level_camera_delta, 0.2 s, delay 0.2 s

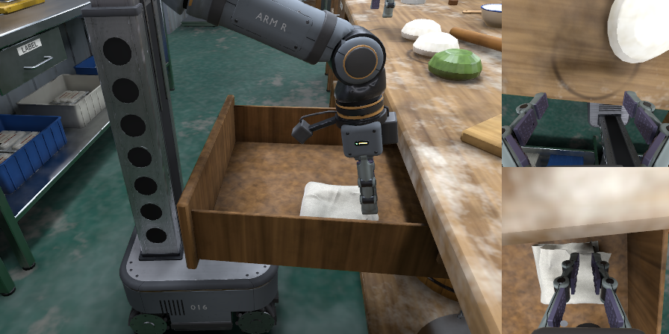R 177 372 482, 21 98 -5, -25 0 -97, 19. L 355 225 1127, 0 100 0, 1 0 -100, 106. Camera 1079, -1 54 84, 100 3 0

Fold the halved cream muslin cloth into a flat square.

R477478536503494512501 L500500500500500500500
